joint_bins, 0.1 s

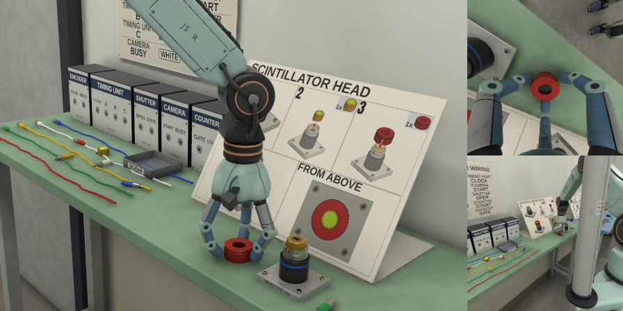R joints -8 43 85 -2 44 -125, 555 79 20, 0 0 -100, -70 72 0, 53, tips 0 -35 146, 31 17 147, -30 17 146. Torso joints 287. Base. Camera 475 -751 460, 7 94 -33, 100 -7 4

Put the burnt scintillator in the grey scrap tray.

129 125 127 129 133 133 94 128 128 128 128 128 128 128 128 128 128 128 128 128
